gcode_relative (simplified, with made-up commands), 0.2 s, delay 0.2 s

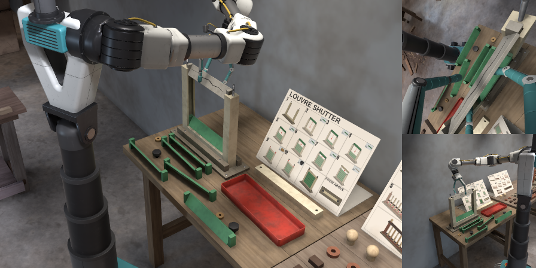R 551 -133 323, -46 20 -87, 79 -36 -50, 75, tips 0 -23 200, 46 28 200, -46 28 200. Base. Camera -870 -965 1206, 71 42 -56, 52 -86 0

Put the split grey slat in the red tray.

G91 G1 X0.9 Y0.3 Z0.6 A0.0 B0.0 C0.0 S68.1
M100 (thumb) 0.0 3.9 0.0
